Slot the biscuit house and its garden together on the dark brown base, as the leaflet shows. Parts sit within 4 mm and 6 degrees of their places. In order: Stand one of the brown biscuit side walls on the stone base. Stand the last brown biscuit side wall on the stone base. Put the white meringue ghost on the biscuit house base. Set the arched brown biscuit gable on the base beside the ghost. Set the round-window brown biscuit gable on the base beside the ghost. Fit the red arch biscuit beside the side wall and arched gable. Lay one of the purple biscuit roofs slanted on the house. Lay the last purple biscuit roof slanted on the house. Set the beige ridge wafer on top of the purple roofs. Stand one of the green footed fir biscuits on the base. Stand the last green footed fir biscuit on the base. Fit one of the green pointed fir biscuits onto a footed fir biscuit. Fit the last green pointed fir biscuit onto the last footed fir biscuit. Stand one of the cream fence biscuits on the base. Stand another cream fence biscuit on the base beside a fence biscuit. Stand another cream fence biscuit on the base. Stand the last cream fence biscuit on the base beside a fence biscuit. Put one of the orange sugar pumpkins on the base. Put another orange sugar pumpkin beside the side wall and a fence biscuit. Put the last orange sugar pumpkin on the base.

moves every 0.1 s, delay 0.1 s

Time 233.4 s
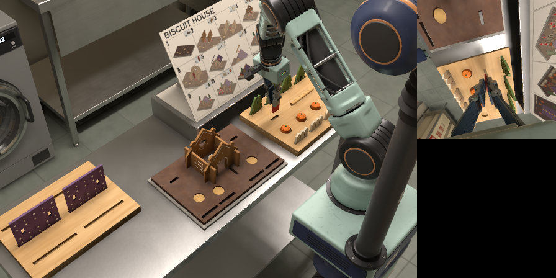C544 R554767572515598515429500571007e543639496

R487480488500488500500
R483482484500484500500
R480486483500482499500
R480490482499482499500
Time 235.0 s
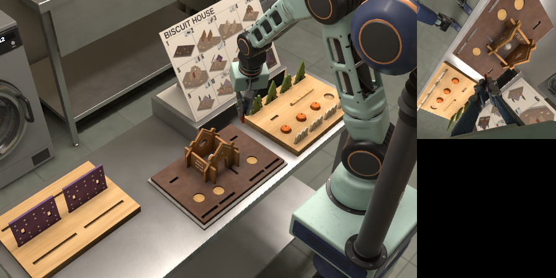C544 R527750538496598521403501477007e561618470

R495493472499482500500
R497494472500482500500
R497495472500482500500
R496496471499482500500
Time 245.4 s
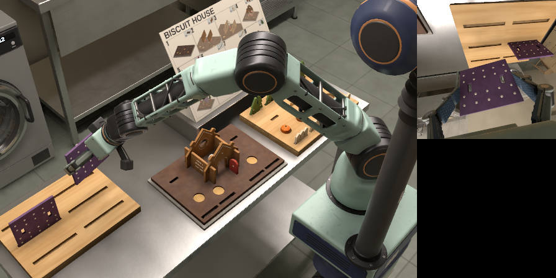C544 R422745491447578534447500415129e525640445

R536474518496483492500
R540483519496484492500
R542489520497484492500
R542495520497483491500
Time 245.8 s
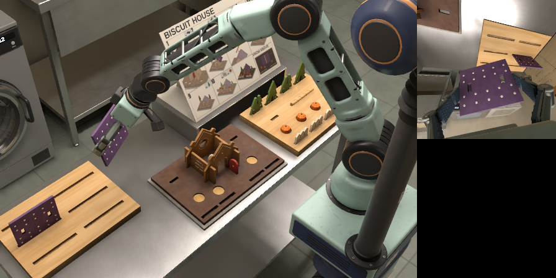C544 R436736498449584519466501406129e543627471

R542500520497483491500
R543504521498484491500
R544506521499484491500
R544509521499484491500
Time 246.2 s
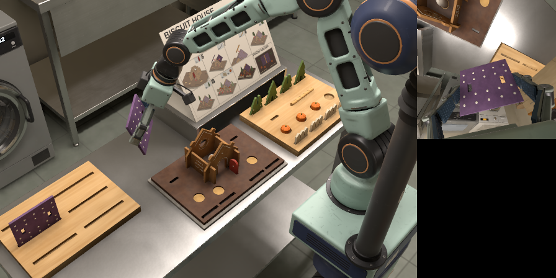C544 R456735508459591504494501400129e557625486

R543511522499484491500
R543512522500484491500
R542512521501484491500
R543512521502484491500
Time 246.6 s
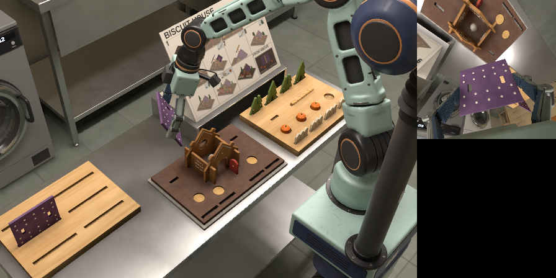C544 R475739517471595495519501402129e566626495

R543512521502485491500
R543513521502485491500
R543514520503484491500
R542516520504484491500
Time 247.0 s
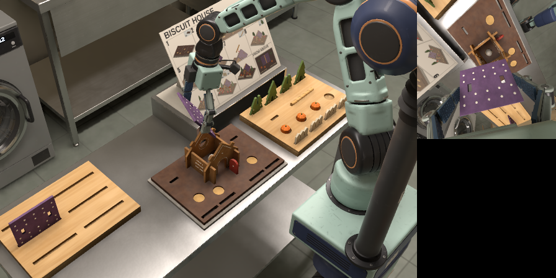C544 R494745527484598493542500409129e572627500

R540518518504485492500
R536522515504486493500
R533528511505486494500
R519530503504490495500
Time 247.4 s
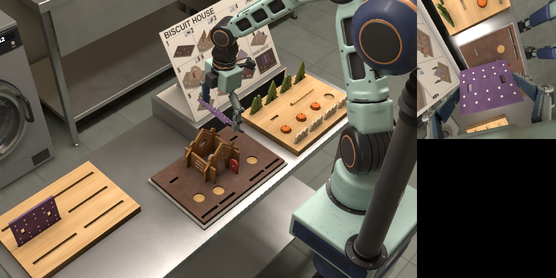C544 R511754534496600496562500421129e575629503

R506528496503494497500
R497522493
R495514493501499500500
R496507495
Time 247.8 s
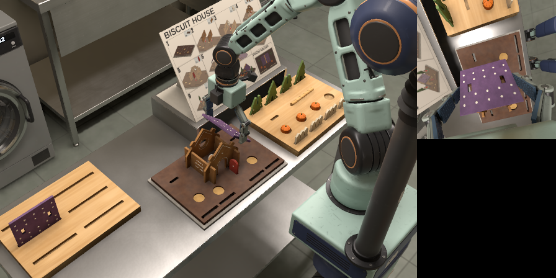C544 R513765533500600500568500427129e571632506

R497503497500500500500
hold
hold
R500500500
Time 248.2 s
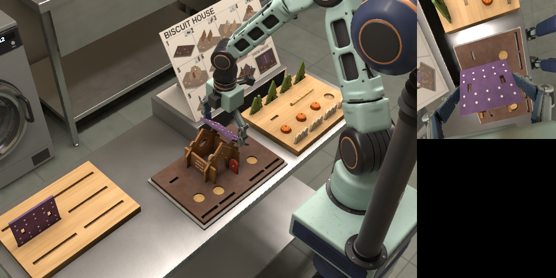C544 R512766531500600500568500427129e569633507

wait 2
R500500500499500500500
R500501499498500501500
R499502499
R499503498
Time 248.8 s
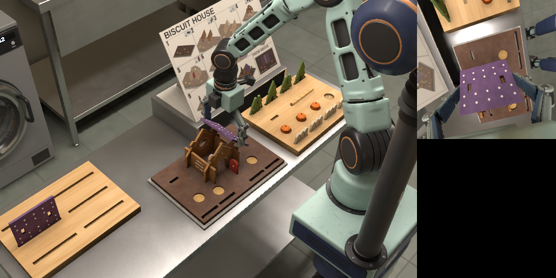C544 R512767531499600498569499427129e570634508

R498504497e500503504
R497504497e499504504
R497504497e497503502
R497503498e497502501
